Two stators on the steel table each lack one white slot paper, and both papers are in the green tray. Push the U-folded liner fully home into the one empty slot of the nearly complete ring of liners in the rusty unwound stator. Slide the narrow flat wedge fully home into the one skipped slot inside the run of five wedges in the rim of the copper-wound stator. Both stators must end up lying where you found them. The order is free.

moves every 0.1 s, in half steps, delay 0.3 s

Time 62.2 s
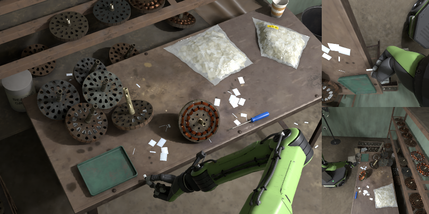C554 R501858435406517529512597480000t515535623i516555624m507544566r490542559e593773417

R499496504482498496500m500500504r500500503
R499494504483498495500m500500502
R497494503484500493500
R497494503484502490500
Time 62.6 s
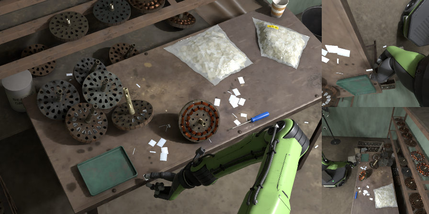C554 R502857435406522526514595471014t515527624i516566625m506544573r490540565e589768420

R496494504486502489500
R496496504491504492500
R494498503497504494500
hold
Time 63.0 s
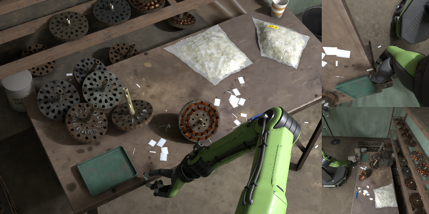C554 R501856436408530523519589459015t515525624i515568625m506544574r490541566e582760424

hold
hold
hold
hold
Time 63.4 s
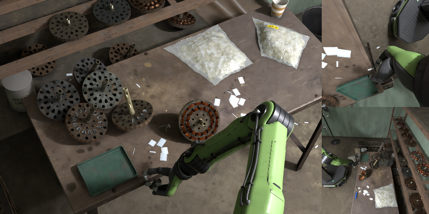C554 R500856436409534524521588457015t515525624i515568625m506544574r490541566e578757426

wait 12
R500502500
R500512500e497510500
R500522500e497522500
R500524500e497524500
R500514500e499514501
hold
hold
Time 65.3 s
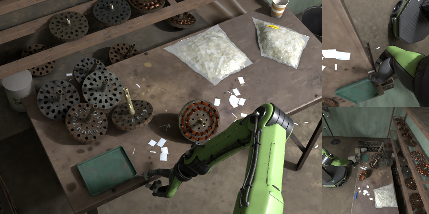C554 R500859436409534524522588457015t515525624i515568625m506544574r490541566e578759426

hold
hold
hold
hold
hold
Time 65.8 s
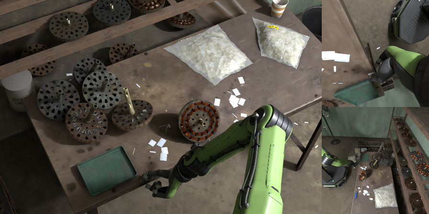C554 R500860436409534524522588457015t515525624i515568625m506544574r490541566e578761426

R500502500500500497500
R500502500503500494500
R500502500503500494500
R500500500503500494500
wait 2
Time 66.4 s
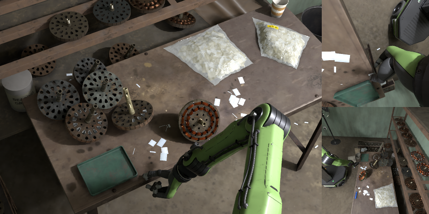C554 R501861436410536525524588458016t515525624i515568625m506544574r490541566e576760427

Rt500501500
R500498497499500501500
R501498496499500504500
R501500496497500506500
R503502497497500506500
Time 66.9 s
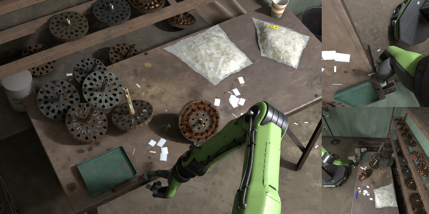C554 R501861436411538525525587458016t515525624i515568625m506544574r490541566e574759427

R503502497497498506500
hold
R501500499500498503500
hold
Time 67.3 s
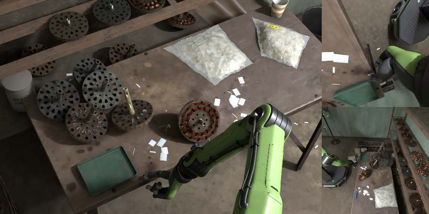C554 R501861436410535524522587457016t515525624i515568625m506544574r490541566e577761426

hold
hold
hold
hold
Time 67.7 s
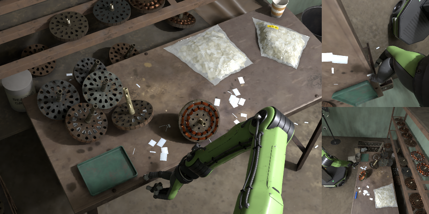C554 R501861435409533523521588457016t515525625i515568625m506544574r490541566e579762426

Rt500502499
hold
Rt500498500i499504500
Rt500490500i499511500
Rt501488500i500510500
Rt500493500i500506500
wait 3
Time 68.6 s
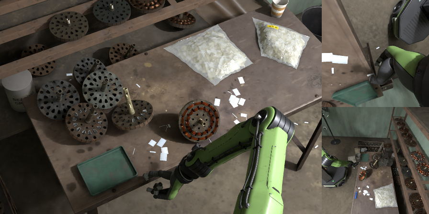C554 R501861435409533523521588457028t515517624i515577625m506544574r490541566e579762426

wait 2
R499498501499500499500
R497498503497500497500
R496496507496500496500
R496496510491502495500
R496496513491502492500
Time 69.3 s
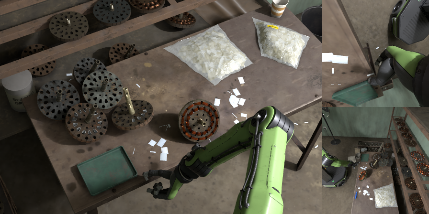C554 R501861435409534523521587456031t515515624i515578625m506544574r490541566e579762426

R496496513491502489500
R496500510494502486500
R497504506498500484500
R499506501502500486500
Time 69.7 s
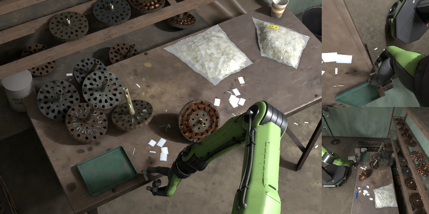C554 R500860438411539522525584451031t515515624i515578625m506544574r490541566e574758427

R500504500504500490500
R500502500503500494500
hold
hold
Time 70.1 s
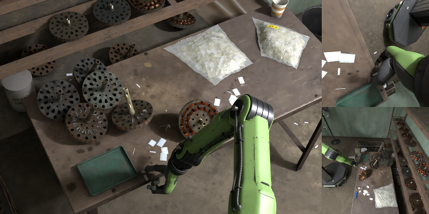C554 R500862439415548522533580450031t515515624i515578625m506544574r490541566e565753429

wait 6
R500502497
R500502497501500499500
R501502496
R503502497501500496500
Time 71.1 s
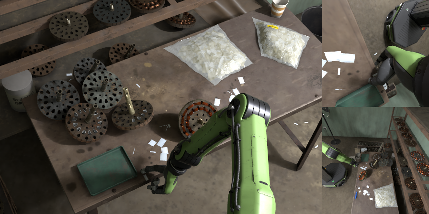C554 R500862439416550522534580451031t515515624i515578625m506544574r490541566e562752429

R504502496501500499500
R503500494500500500500
R503500494499500501500
R501500496499500501500
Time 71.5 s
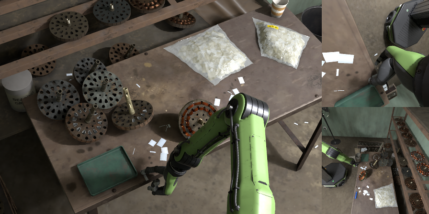C554 R500862438417551523536580452031t515515624i515578625m506544574r490541566e561752430

R501500496
R501500496500500503500
hold
hold
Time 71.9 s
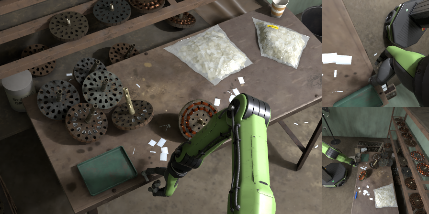C554 R501863437416550522535580451031t515515624i515578625m506544574r490541566e563753429

hold
hold
hold
hold
hold
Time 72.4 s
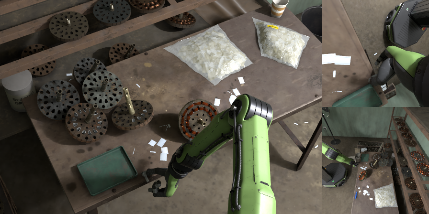C554 R501863437416549522534581451031t515515624i515578625m506544574r490541566e564753429

hold
R500498500
R500486500e500486500
R500474500e500474500
R501470499e500470500
R501482499e500482500
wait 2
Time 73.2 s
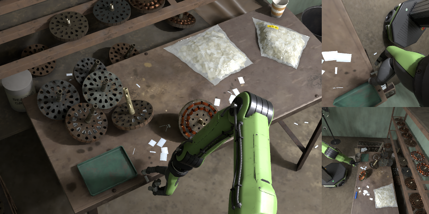C554 R501859437416549522534581451031t515515624i515578625m506544574r490541566e564750429

hold
hold
R501498499500500503500t500502500i500498500
R504498496500498506500t500511500i500490500
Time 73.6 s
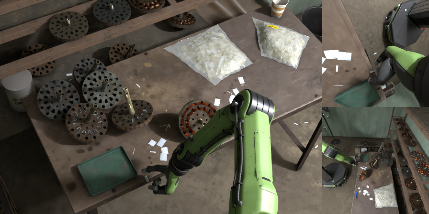C554 R501858437416549522534580451031t515515624i515578625m506544574r490541566e564748429

R507498496506498511500t500512500i500488500
R507498496510498515500t500511500i500489500
R507500496515500517500t500503499i500496499m500500499
R504500498516500515500t500501500i500497500m501500500
R503502497517500514500i500497500m501500500
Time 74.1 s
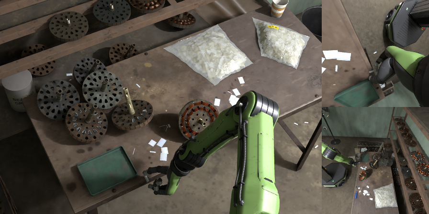C554 R502857436414545522531583453019t515523624i515570626m506544574r490541566e568750429

R501502496519500512500t500504499i500494499m500500498r500500498
R500502494519502512500t500501500i500499500m499500500r500499500
R498502493519502512500t500501500i500502500r500500501
R497504494520502511500t500500501r500500501
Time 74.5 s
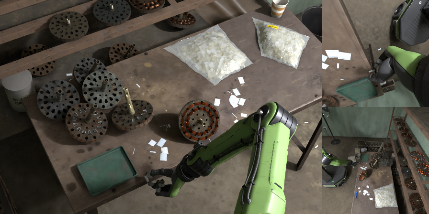C554 R503857436409533526522590462012t515527624i515564625m507544574r490541566e581758425

R496506496519502509500
R494504497513502507500
R497504500506500506500
hold
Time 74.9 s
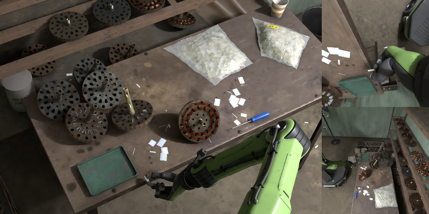C554 R502857435407521531513596475010t515529624i515564625m506544574r490540566e591769419

R500500500
hold
hold
hold
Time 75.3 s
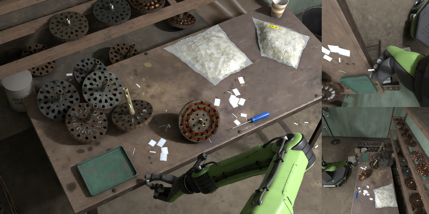C554 R502858435407515532510598481010t515529625i515564625m506544574r490540566e595775415

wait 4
R501500501
hold
R500500503
hold
R500500500
hold
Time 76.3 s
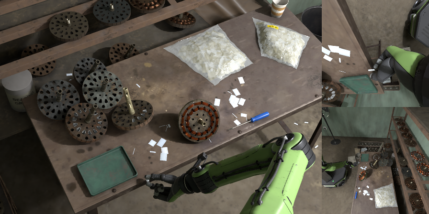C554 R502858435407516532510598481010t515529625i515564625m506544574r490540566e595775415

Rt500505500i500497500
Rt500506500
Rt500506500i500496501
Rt500505500i500496501
Rt500505500i501495500
Rt500505500i501492500
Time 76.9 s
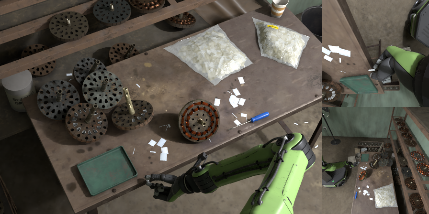C554 R502858435407515532509598481005t515533625i516562625m506544574r490540566e595775415

Rt500505500i501493500
Rt500502499i500496498
Rt500501499i501496498m500500498r500500498
hold
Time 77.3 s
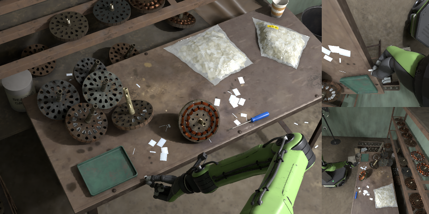C554 R502858435407515532509598481000t515539625i516558626m506544574r490540566e595775415

Rm500500497r500500498
Rr500500498
hold
hold
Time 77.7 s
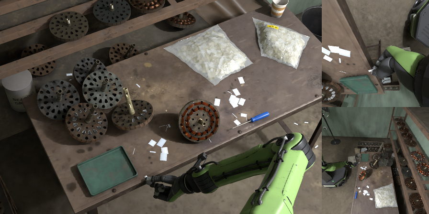C554 R502858435407516532510598481000t515541624i516557626m506544572r490540564e595775415

hold
R501498499
R501500496500500497500
Rt500501500
Rt500502499i500498499
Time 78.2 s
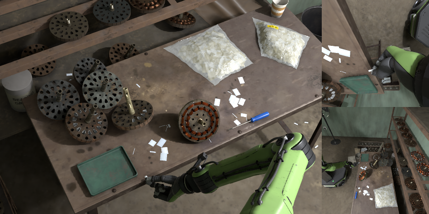C554 R502858435407516532510598481000t515541624i516557626m506544571r490540563e595775415

Rt500503499
hold
hold
R494492492497500500500
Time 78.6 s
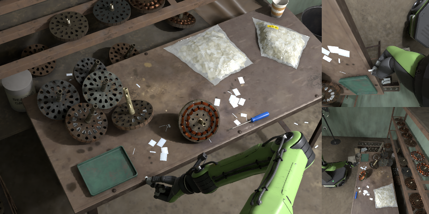C554 R502858435407517532511598481000t515540624i517555625m506544571r490540563e594775415

R487482488493498499500
R478476485489492503500
R473476488483486509500
R473476494478482512500
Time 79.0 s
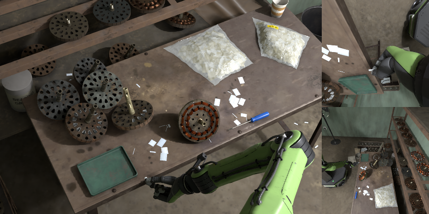C554 R501857434407517532511597479000t515541624i516555625m506544571r490540563e594774416

R475474501475480512500
R480472506472480512500
R489468512471480511500
R499466521469480506500
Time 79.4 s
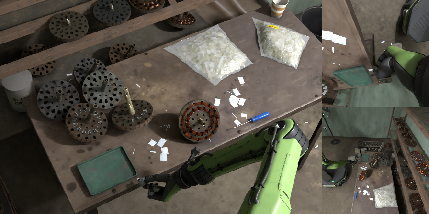C554 R496852431403515520508594467000t515541624i516555625m506544571r490540563e589768420

R511464529469480504500
R524460545467482499500
R535454556469486495500
R545452565472492492500
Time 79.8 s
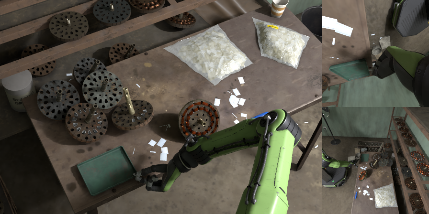C554 R494845434401512503509585449000t515541624i516555625m506544571r490540563e583762424

R553454569476498488500
R556458572478502485500
R556460572483508483500
R558464572488512483500
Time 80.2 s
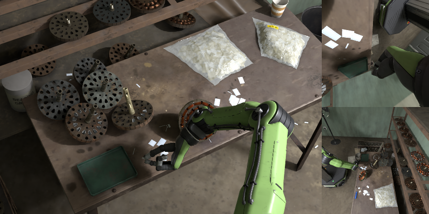C554 R502836446402516492517572432000t515541624i516555625m506544571r490540563e578756426

R560464571492516482500
R560464571494520483500
R558464569495522482500
R561464566497524483500
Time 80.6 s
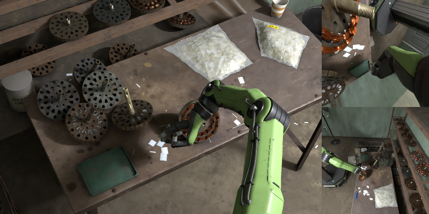C554 R514828462404528495521561424000t515541624i516555625m506544571r490540563e574754427

R562462565497526483500
R562460562497528486500
R562454556495530487500
R561448547494530492500
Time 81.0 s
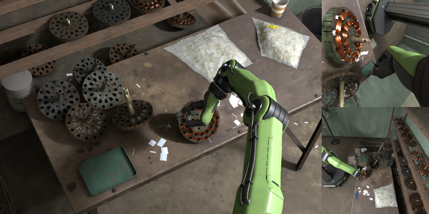C554 R527821477409540510516556419000t515541624i516555625m506544571r490540563e573753428

R556446537491528495500
R543454522491522497500
R530466509492514500500
R514482502
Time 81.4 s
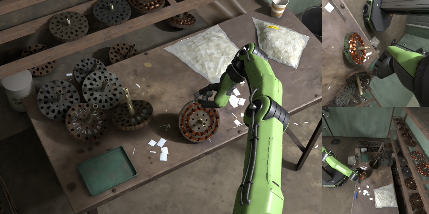C554 R540811488417548527503552414000t515541624i516555625m506544571r490540563e574753427

R503494500499502501500
hold
R500500500
hold
